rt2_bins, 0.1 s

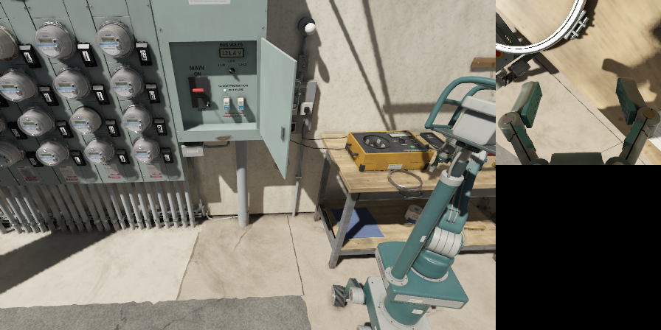R 569 -186 91, 2 22 -97, 86 -50 -10, 62. Base. Camera -776 690 995, 81 12 -58, 14 -99 -1

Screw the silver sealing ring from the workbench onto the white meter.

0 131 128 128 132 125 150 30 128 128 128
